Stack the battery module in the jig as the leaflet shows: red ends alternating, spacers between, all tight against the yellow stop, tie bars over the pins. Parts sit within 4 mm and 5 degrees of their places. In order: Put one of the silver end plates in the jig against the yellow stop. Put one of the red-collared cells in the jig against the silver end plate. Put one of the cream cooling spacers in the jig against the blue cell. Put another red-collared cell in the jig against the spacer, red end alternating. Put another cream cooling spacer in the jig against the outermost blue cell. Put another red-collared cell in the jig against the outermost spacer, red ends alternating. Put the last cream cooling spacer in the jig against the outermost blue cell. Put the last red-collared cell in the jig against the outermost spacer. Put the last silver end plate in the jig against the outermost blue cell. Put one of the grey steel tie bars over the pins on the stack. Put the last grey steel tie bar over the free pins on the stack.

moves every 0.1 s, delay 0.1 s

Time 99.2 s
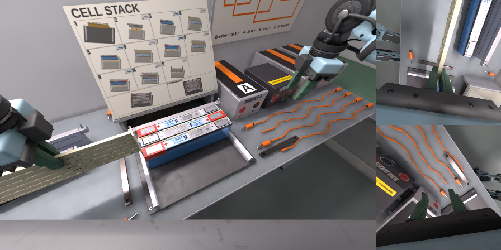C550 R591573344500600500493500400050e624529275 L431569281498600503456496590008e362530252 E500550

L555499517503501501500e543480555
L555499517503501501500e547483550
L555499517504501501500e551484544
L555499517504501501500e554485538
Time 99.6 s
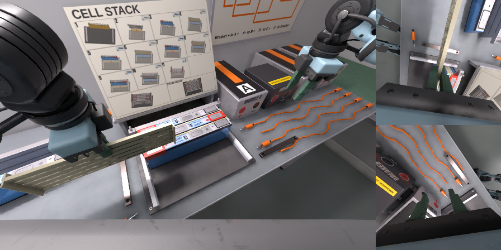C550 R590573344500600500493500400050e624529275 L458569289495600508457490590008e381522276 E500550

L556498517504501501500e556487533
L556499517504500501500e557490528
L555499517503500500500e557492522
L555499517503501500500e554494517
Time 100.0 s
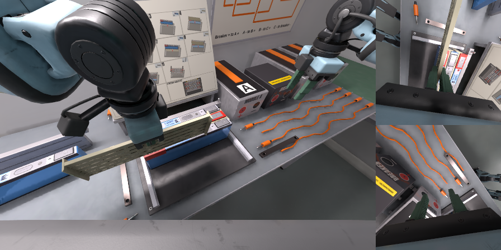C550 R590573344500600500493500400050e624529275 L481568296493599513458485589008e405516290 E500550

L555500517e555496513
L553507516e552500510
L547516514501500500500
L529533509
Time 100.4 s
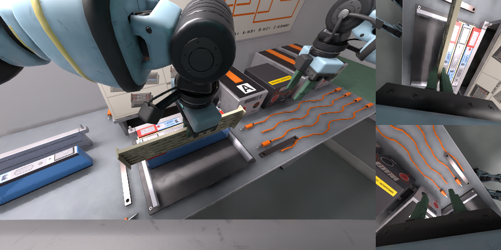C550 R590573345500600500493500400050e623529275 L504570303493599515459483590008e428515297 E500550

L511546504e513529510
L502545502e502530508
L500534501
L500518500
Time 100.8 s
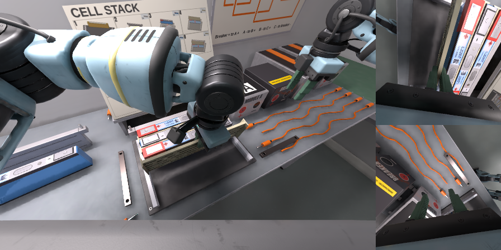C550 R590572344500600500493500400050e624529275 L510586304493598516459483589008e437524300 E500550

hold
hold
hold
L499504503
L498509506500499500500
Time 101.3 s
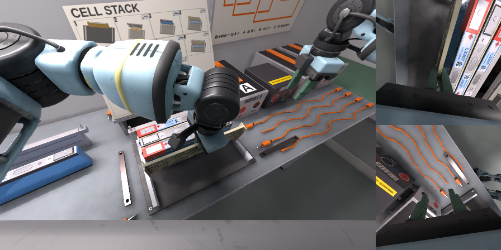C550 R590572344500600500493500400050e624529275 L509590304493598516459483589008e437527301 E500550

L498513506
L498515504
L498513503501500500500
L498509503
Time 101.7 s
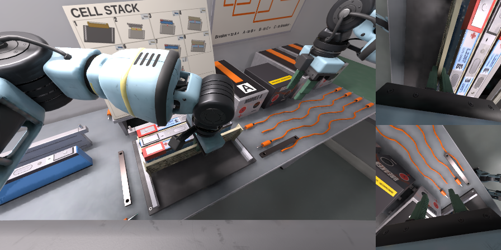C550 R590572344500600500493500400050e624529275 L509595306493598516458483589008e436530301 E500550

L498505505
L497502507
L497502506
L497503505
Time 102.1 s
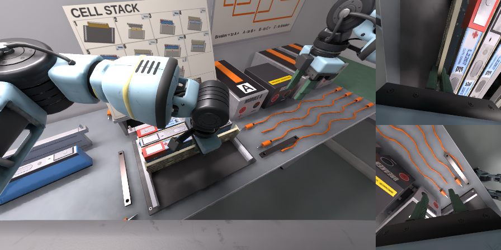C550 R590572344500600500493500400050e624529275 L508597308493598516458482589008e435532301 E500550

L499503503
hold
hold
L500501499501500500514
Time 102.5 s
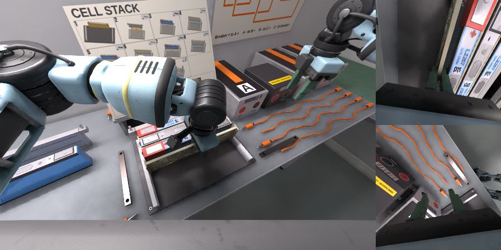C550 R590572344500600500493500400050e624529275 L507598309493599516458483589008e435533302 E500550

L502499497501500500506
L501492498
L500484501
L498474500
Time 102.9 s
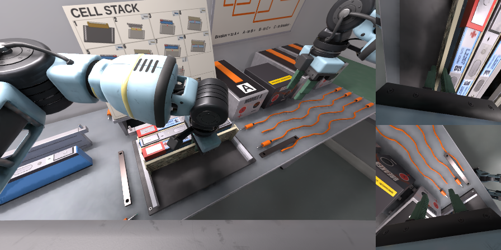C550 R590572344500600500493500400050e624529275 L508597308493598516458482589014e435532301 E500550

L493468498500500500539e494481496
L477470496499500500500e476480494
L460478493
L449488491498499500500
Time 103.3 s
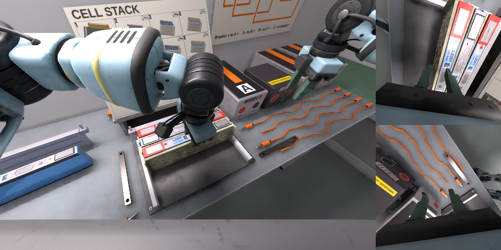C550 R590573345500600500493500400050e623529276 L501585308493598516458483589040e430525300 E500550

L445494490498499500500
L444499489497499499500
L445501489497499499500e443504477
L445502489497499499500e445504472
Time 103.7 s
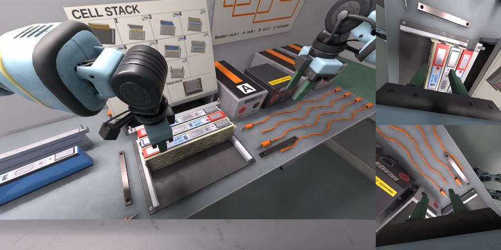C550 R590573345500600500493500400050e624529275 L478582303495599513456486589052e406525294 E500550

L445502489497498499500e446507467
L445502489e448509463
L444502490497499500500e451511458
L444502490497499499500e454512452
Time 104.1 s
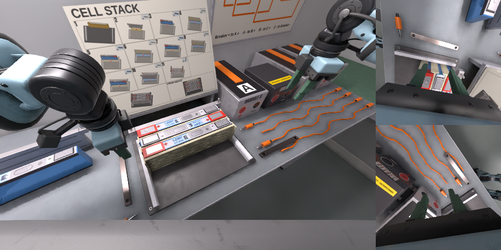C550 R590572344500600500493500400050e624529275 L457582299496599510455489588052e383528280 E500550

L445502489497498499500
L445502489497498499500
L445502490497499499500
L446502490498499500500
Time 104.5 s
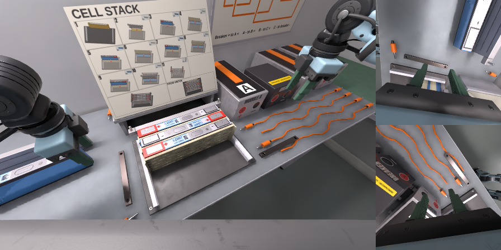C550 R590573344500600500493500400050e624529275 L430584294498600505453495588052e365534258 E500550

L445502490498499500500
L445502490498499500500
L445502490498499499500
L446504490498499499500
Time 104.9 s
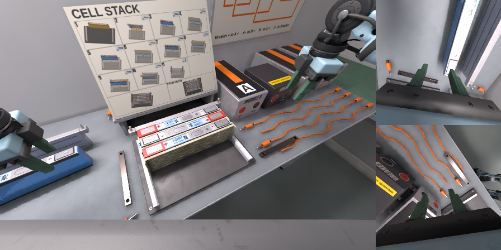C550 R590573344500600500493500400050e624529275 L406585290499600502451498587052e356540234 E500550

L447506491498499500500
L452509492e500509469
Re501502501 L460511493e501509475
Re501501500 L473515495e501507483
